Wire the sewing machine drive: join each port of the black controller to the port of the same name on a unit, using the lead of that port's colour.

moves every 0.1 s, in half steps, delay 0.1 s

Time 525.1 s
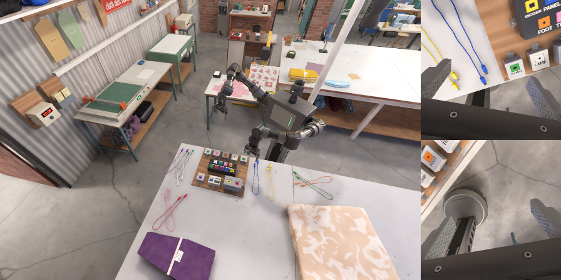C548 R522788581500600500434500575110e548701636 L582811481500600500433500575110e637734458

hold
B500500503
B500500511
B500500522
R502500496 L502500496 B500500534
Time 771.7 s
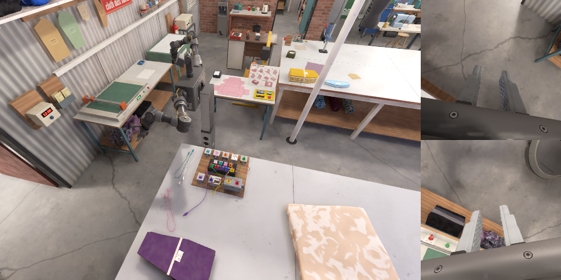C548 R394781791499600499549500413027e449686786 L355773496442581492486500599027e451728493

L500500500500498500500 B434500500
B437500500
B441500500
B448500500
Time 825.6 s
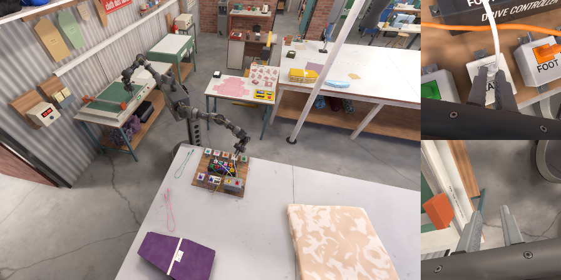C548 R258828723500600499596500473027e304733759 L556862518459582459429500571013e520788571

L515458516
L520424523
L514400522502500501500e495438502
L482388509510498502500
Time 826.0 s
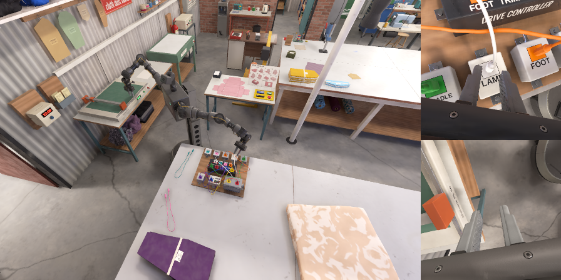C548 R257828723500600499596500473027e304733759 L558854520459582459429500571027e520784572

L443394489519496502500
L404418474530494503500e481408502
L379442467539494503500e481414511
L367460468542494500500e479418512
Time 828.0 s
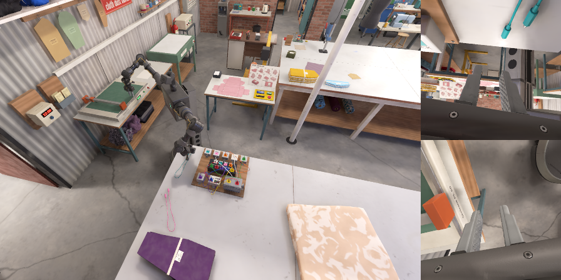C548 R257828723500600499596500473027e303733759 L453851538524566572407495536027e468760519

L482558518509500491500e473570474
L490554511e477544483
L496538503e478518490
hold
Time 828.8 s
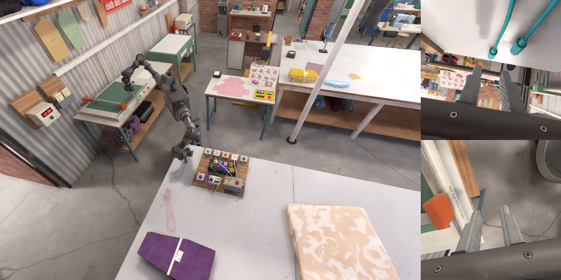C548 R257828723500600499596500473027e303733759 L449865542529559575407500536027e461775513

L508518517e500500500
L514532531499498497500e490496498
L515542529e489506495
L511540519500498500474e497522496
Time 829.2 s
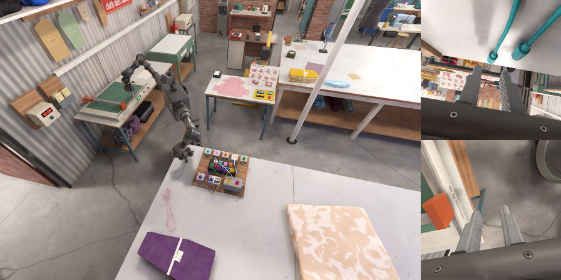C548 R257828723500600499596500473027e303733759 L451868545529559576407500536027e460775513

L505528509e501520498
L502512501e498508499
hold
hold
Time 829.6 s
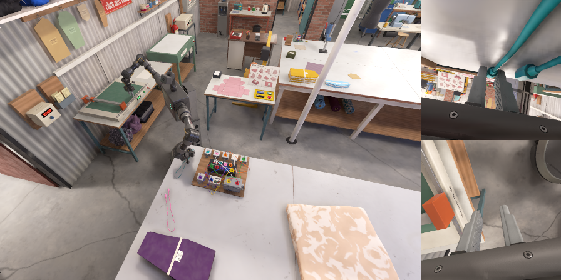C548 R257828723500600499596500473027e304733759 L452873547529558576406500535013e460778512

hold
hold
Le478482496
Le455466492
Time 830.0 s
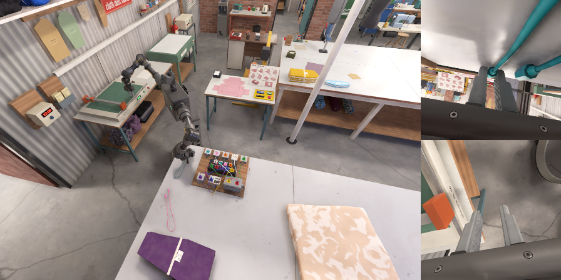C548 R257828723500600499596500473027e303733759 L452873547528559576406500535012e460778512

Le444462491
Le443466493
Le441470494
L500490500e450464498
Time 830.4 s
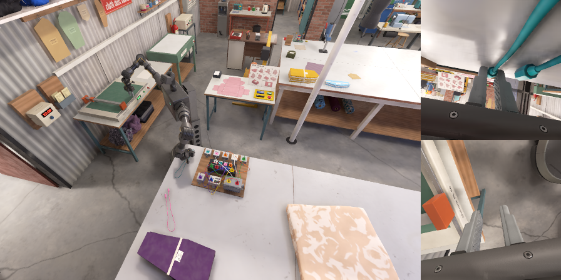C548 R257828723500600499596500473027e303733759 L452873547528559576406500535012e450771510

L500470500e480458506
L501442498497502505500e500434518
L505414498497506512500
L513392500495510524500
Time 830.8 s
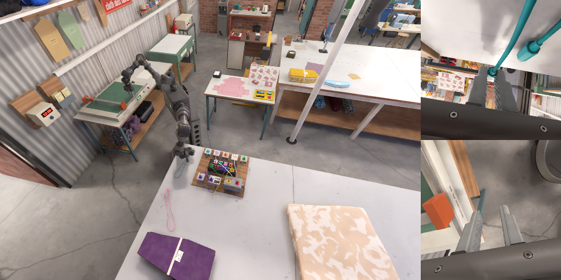C548 R257828722500600499596500473027e303733759 L452866547528560575407498536012e445762511

L521376499494512535500
L533374496489516546500e537350599
L552382489483520554500e542358617
L574402484476524560500
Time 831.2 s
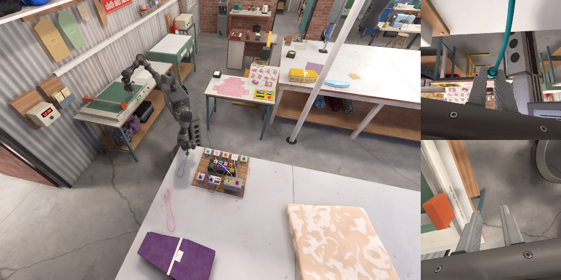C548 R257828723500600499596500473027e303733759 L457843546517571568414477545012e450735525

L594430478467526560500
L610464475458528555500
L615496473450530549500
L596514479453528538500e555488562
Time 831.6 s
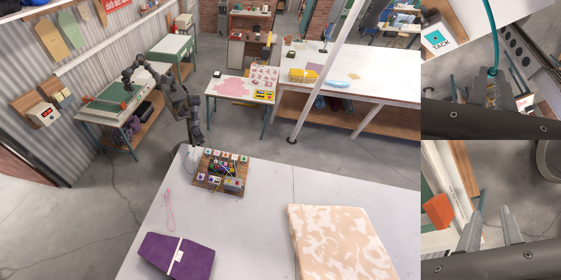C548 R257828723500600499596500473027e303733759 L475830542496588548437461567012e465717550

L565512484462522524500e476484504
L538500489472516513500e434484471
L525494490476512509500e453490478
L524496491476512509500e490496498
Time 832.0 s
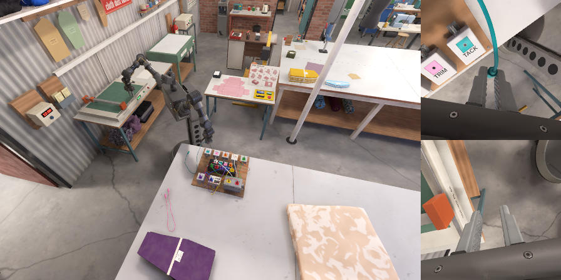C548 R257828723500600499596500473027e304733759 L488832539486595527453470583012e466714554

L531496495473512509500e509498509
L536492495465518512500e511498510
L537482493457522515500e515498514
L528478491461520512500e521500517
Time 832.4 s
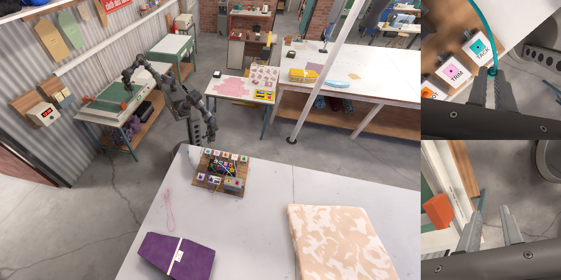C548 R258828723500600499596500473027e303733759 L494831538481598509464485592012e466714555

L520482494469516510500e523502517
L510490498
hold
L501500498
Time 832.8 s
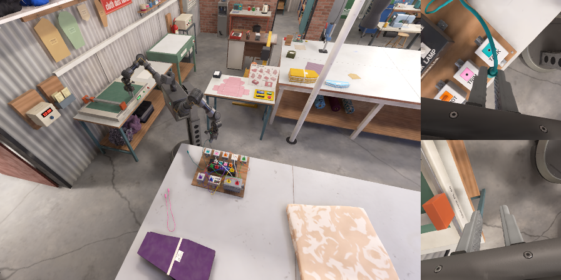C548 R257828723500600499596500473027e303733759 L497827537476597493473500596012e469714558

L501500498500500500500
L500500500
hold
L497504501497500505500
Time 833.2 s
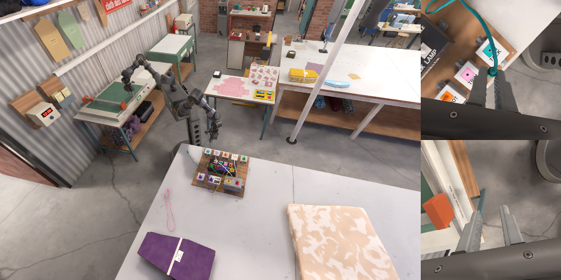C548 R257828723500600499596500473027e303733759 L497828537476597493473500596012e469714558

L490512498495500515500e529518496
L483526494493500530500e558536499
L476540491489500541500
L474554490487500545500
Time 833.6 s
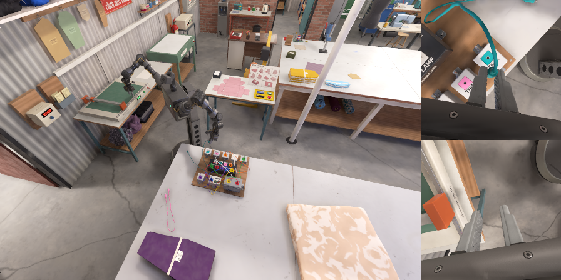C548 R257828723500600499596500473027e303733759 L495831536463592490473500596012e474717558

L478568494489500537500
L486576498493500523500
L490578498497500512500
L495570497
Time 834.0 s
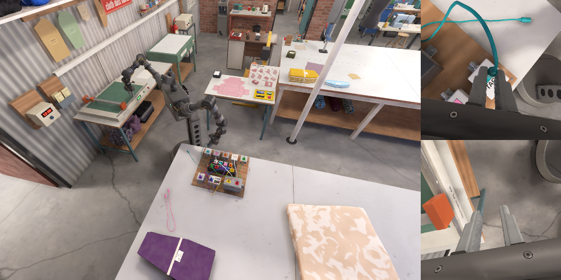C548 R258828723500600499596500473027e304733759 L491844535443581484473500596012e494731562

L498556499
L502538501
hold
hold
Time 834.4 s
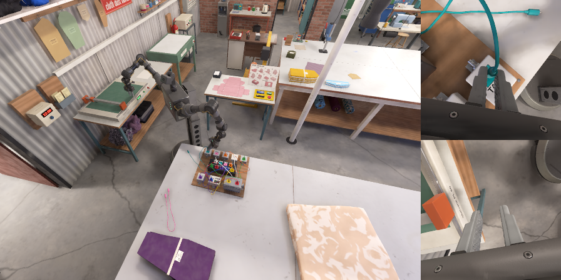C548 R257828723500600499596500473027e304733759 L491854535443580484473500596012e500740559

L500498500501500498500
hold
hold
L500502500
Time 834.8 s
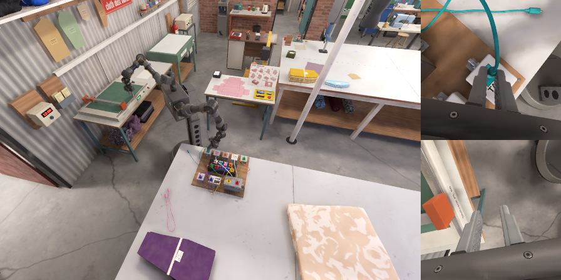C548 R257828723500600499596500473027e304733759 L491854535443581484473500596012e500740559

L500504500
L500508500
L500512500
L500512500
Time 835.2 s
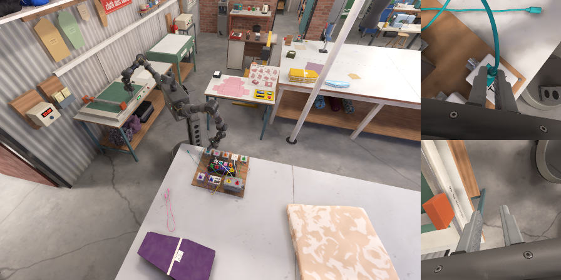C548 R257828723500600499596500473027e304733759 L491855535443581484473500596012e500741558

L502512501
L503510499
L500510500
L500510500
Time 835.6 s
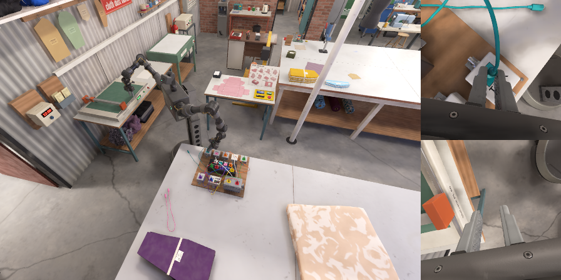C548 R257828723500600499596500473027e304733759 L491858535443581484473500596012e501743558

L500512500
L500512500
L500514500
L500516500
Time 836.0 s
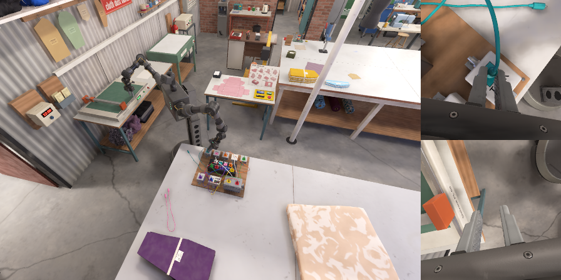C548 R257828723500600499596500473027e304733759 L491859535443580484473501596012e502744558

L500518500
L500518500
L500520500
L500522500
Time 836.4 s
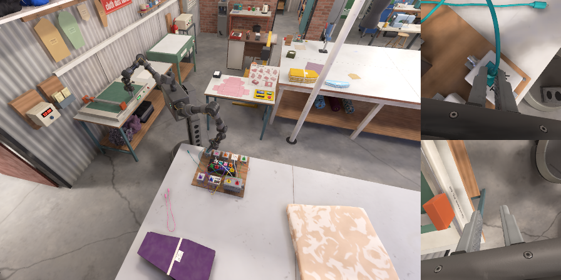C548 R257829723500600499596500473027e303733759 L491860535443580483473501596012e503746558

hold
L500518500
L500514500
L500508500
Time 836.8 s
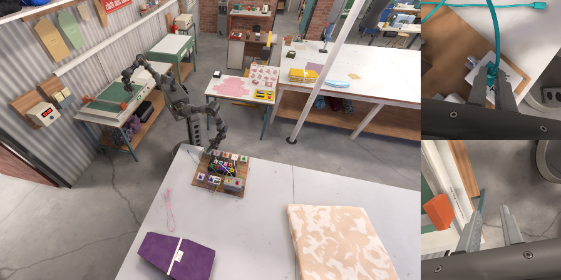C548 R257829723500600499596500473027e303733759 L491860535442580483473501596012e503746558

L500504500
L500498500
L500496500
hold
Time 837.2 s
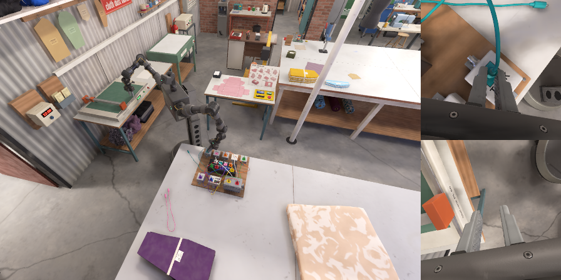C548 R257828723500600499596500473027e304733759 L491860535443581484473500596012e502745558

hold
L502496501500500500515
L500498500
L502498501
L510482502
L522458506
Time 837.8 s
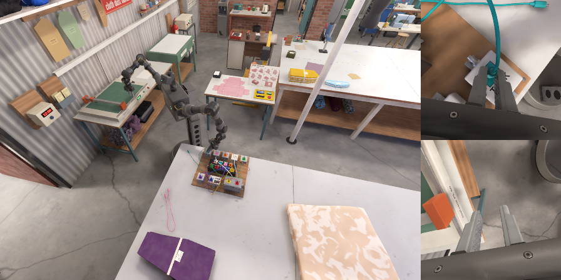C548 R257828723500600499596500473027e304733759 L491860535443581485474500596012e502745557

L531422510
L530394512
L520386509
L512390503
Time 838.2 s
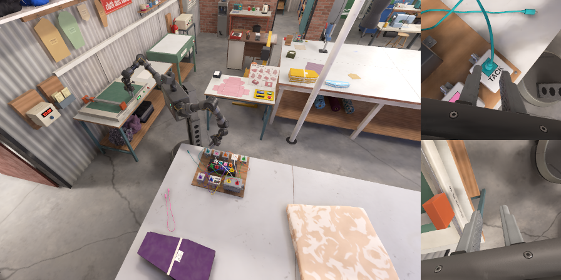C548 R258828723500600499596500473027e304733759 L496844536444581484473500596027e499736563

L506414501
L504442500
L504470500
hold
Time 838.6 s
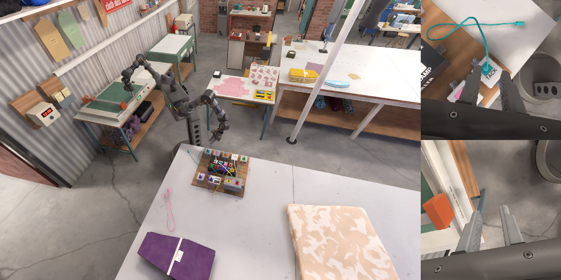C548 R257828723500600499596500473027e304733759 L497828537444581484473500596027e493725571

hold
hold
L500500500
R500492500e500490500 L500492500e501492494
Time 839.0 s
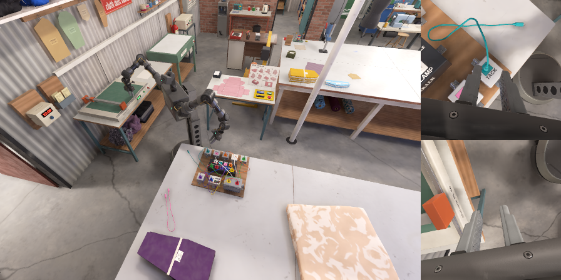C548 R257828723500600499596500473027e304733759 L498828536443581485473500596027e493724572

R500476500e500476500 L500476500e501478494
R500458500e500460500 L500460500e499460497
R500446500e503450499 L500446500e498450504
R500442500e503446499 L500442500e498448504
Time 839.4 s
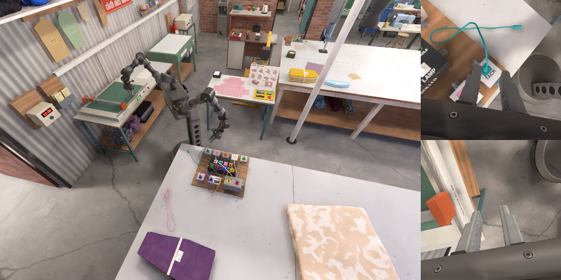C548 R257822723500600499596500473027e304729759 L498822536443581485473500596027e493720571

R499448502e503450499 L500448500e499452502
R500454500e500454500 L500454500e500456500
R500456500e500456500 L500456500e502456501
R500456500e500456500 L500456500e503456499
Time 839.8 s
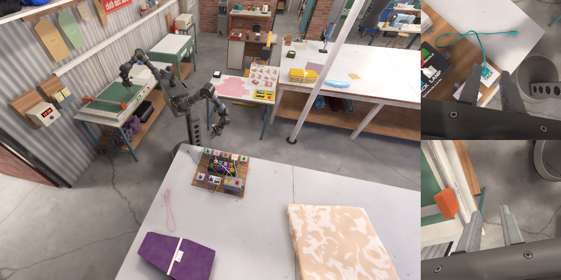C548 R257812723500600499596500473027e304719759 L498812537443581485473500596027e492710572

R502460501e497458501 L500460500e504458497
R502472501e495464502 L500470500e505466494
hold
hold
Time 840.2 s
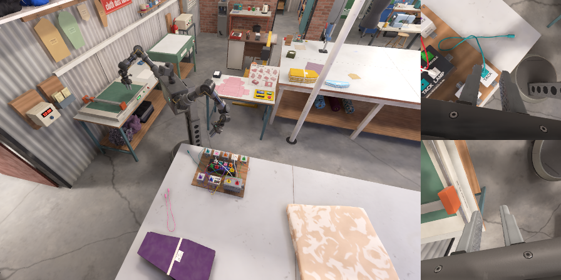C548 R257805723500600499596500473027e304711759 L498805536443581484473500596027e493702572

hold
R498498499
hold
hold
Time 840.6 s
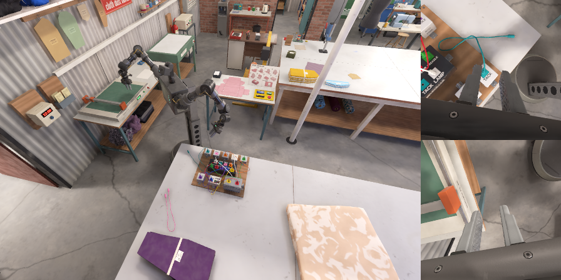C548 R257805723500600499596500473027e303710759 L498805536443581485473500596027e493701571

B500500507
B500500522
L502500501 B500500540
R500498496 B500500554
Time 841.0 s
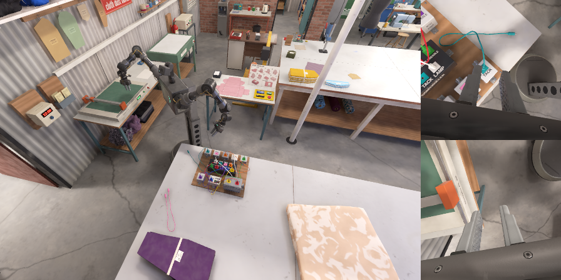C548 R255806717500600499597500476027e301710756 L503805540444581482470500595027e495701573

L504502502 B500500562
B500500562
L502500501 B500500555
B500500542
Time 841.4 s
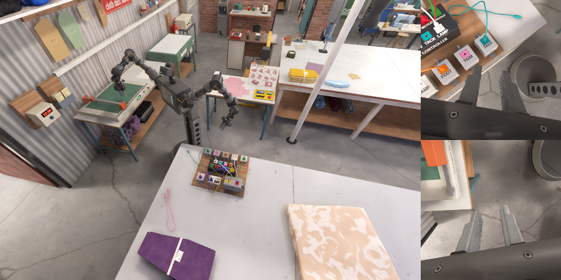C548 R249805687500600499600500494027e288710736 L524805558448581473453500588027e510701589

L498498499 B500500523
hold
R500500504 L496498498
hold
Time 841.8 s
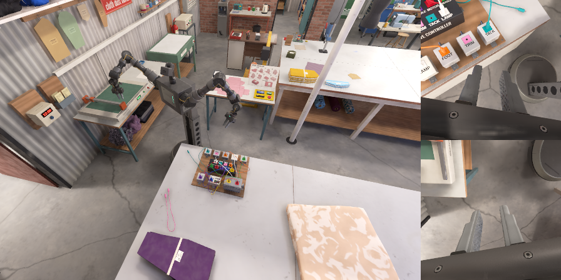C548 R248805677500600499600500500027e282710725 L530805565450581469448500585027e517701597

hold
R500500500
hold
hold
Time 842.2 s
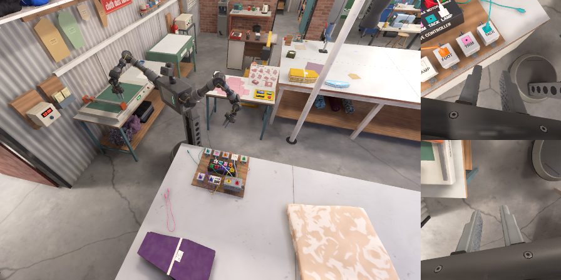C548 R248805678500600499600500500027e282710725 L530805564450581470448500585027e516701597

hold
L498510486512492499500
L496524467526484497500
L490540442544474496500
L485552424557466496500
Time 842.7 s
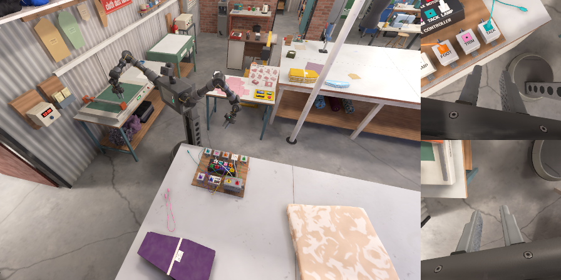C548 R248805678500600499600500500027e282710726 L530807562452583473444494583027e515701592

L471562416567458499500
L455566419571454500500
L429566431571452500500
L407562445571448500500
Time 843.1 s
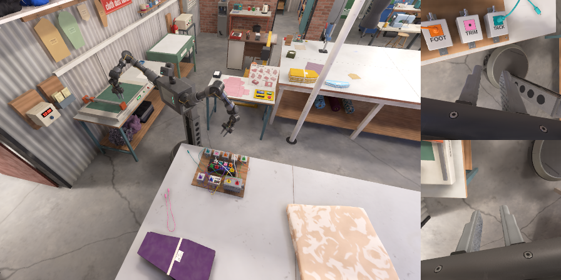C548 R248805678500600499600500500027e282710726 L524818547456590499425464556027e511706570

L385554459565448502500
L371548468561450502500e492546443
L360538478557454501500e492542452
L358528488554458499500e494538462
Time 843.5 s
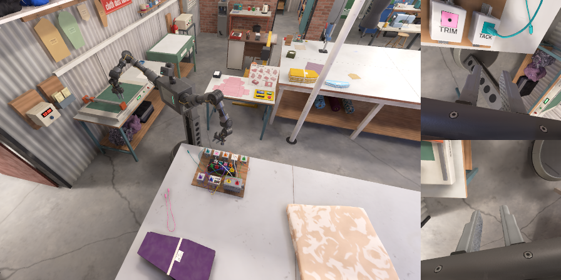C548 R248805678500600499600500500027e282710725 L503830537451584524415448507027e508716555

L353518497552462498500e497536470
L357512503548468496500
L376516505544478492500
L398526505538486489500e520572476
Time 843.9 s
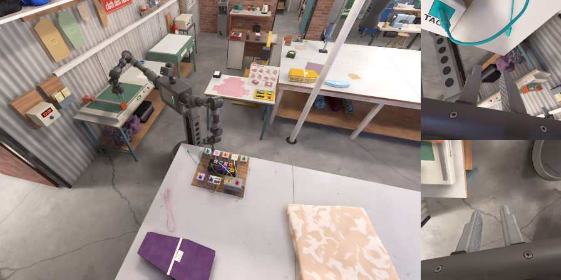C548 R248805678500600499600500500027e282710725 L475834536444573539417454467027e507723548

L414532504535492488500e547610489
L426534502530498488500e539626483
L443538504527504484500e507626466
L454542505526508482500e489632457
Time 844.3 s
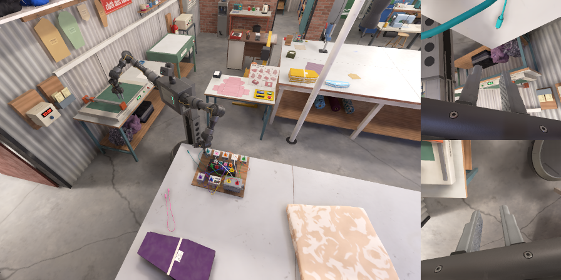C548 R248805678500600499600500500027e283710725 L457840537447567552417471452027e513742544

L454544505525508481500
L457544506524508483500
L468550507519506487500e457646475
L476556509516506490500e447592472
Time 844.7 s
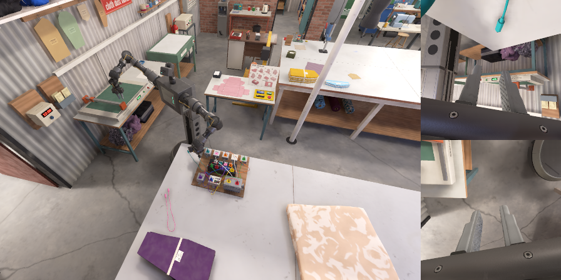C548 R248805678500600499600500500027e283710726 L447848537457563565412489453027e509772537

L480558506511506490500e444546469
L485556504507506490500e450534474
L490554502e464528483
L497542501e478516490
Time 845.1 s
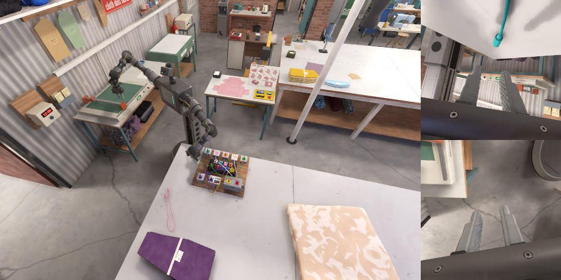C548 R248805678500600499600500500027e283710725 L443859538463559572410499456027e499786531

L500522500500500500500
L503506499
hold
hold
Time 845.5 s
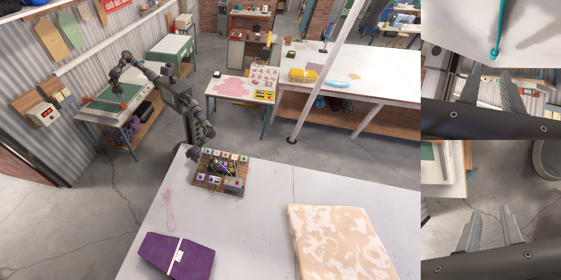C548 R248805678500600499600500500027e282710725 L442865538464559573410500456027e496788530

L490514517501496498500
L483530532501494498500e511498505
L485540533500494500500
L491538520499496502473
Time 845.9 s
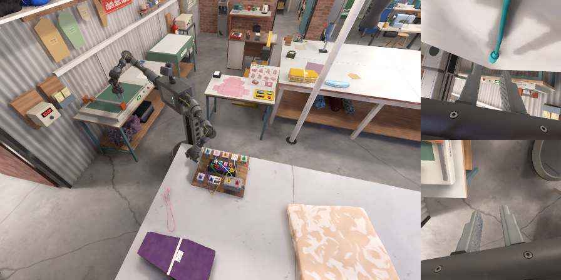C548 R248805678500600499600500500027e282710725 L441868541464559572411501455027e497788531

L495528511
hold
hold
L501500498498500499500
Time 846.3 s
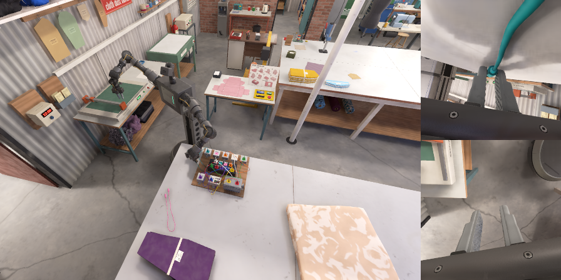C548 R248805678500600499600500500027e282710725 L439873544462558572412500453013e497790531

hold
L501498498
L501478498
L500452496497502501500
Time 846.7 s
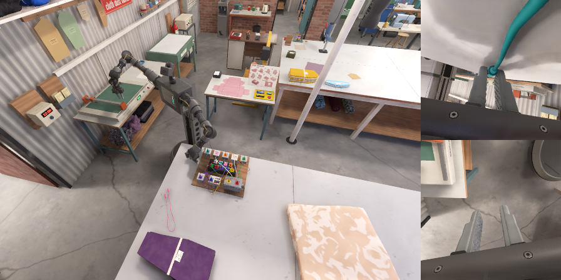C548 R248805678500600499600500500027e282710725 L440873544462559571412500453012e497790531

L502418487488506501500
L504396473477510502500
L508384446458518504500
L515388423441524507500
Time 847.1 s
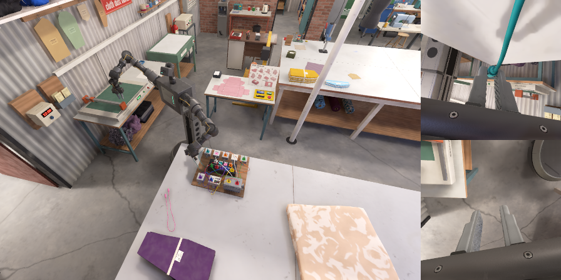C548 R248805678500600499600500500027e282710725 L440859541464565568410496456012e502780532

L529396405431528509500
L549412401432526508500
L573430402437522506500
L591448406441520503500
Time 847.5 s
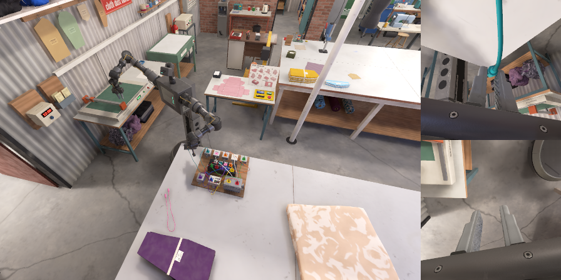C548 R248805678500600499600500500027e282710725 L445839524470586540405477478012e510765537

L607462409445518500500e550410563
L615472417447516499500
L621476422451514497500
L626480429452512495500
